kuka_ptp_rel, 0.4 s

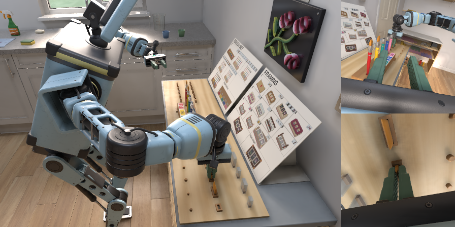R joints 125 62 -110 100 -88 77 -53, 500 -379 883, 0 1 -100, -100 1 0, 5. L joints 75 93 -68 137 14 35 -120, 356 195 1066, 25 -97 4, -97 -25 1, 36. Torso joints 409. Base. Camera 318 -989 1559, 6 83 -55, 100 -9 -2

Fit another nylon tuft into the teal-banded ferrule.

R: PTP_REL {A1 4.75, A2 0.52, A3 3.64, A4 1.06, A5 3.22, A6 7.39, A7 0.41}
R: GRIP(0.0)
